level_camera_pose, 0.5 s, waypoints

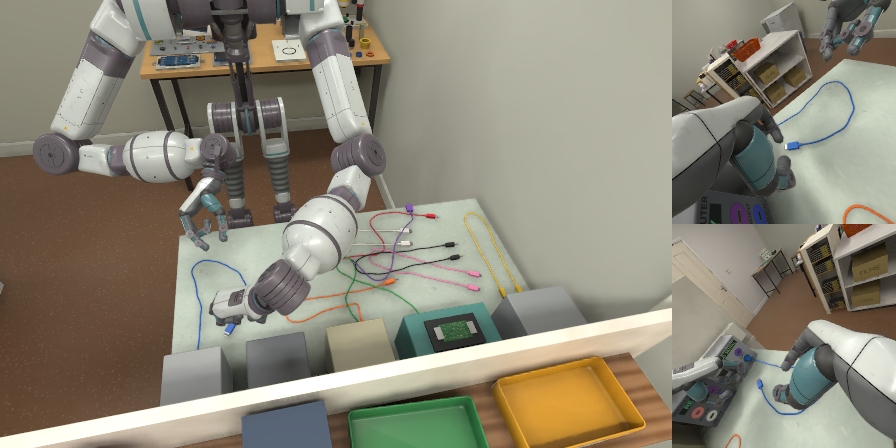R -289 814 628, 49 47 -74, -87 19 -45, 15, tips 21 33 153, 23 83 155, 9 54 92. L -191 871 432, 0 100 6, 100 0 -3, 14, tips 24 -34 133, 26 -83 135, 9 -55 92. Base. Camera 943, 3 76 65, 100 -4 0
R428703407549547426413519455015t500500500i500500500m500500500 L452718358500600506600500497014t500500500i500500500m500500500 B500500500

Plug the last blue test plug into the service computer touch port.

R428704407549547426413519454016 L440729355500600502594500467014m500501499
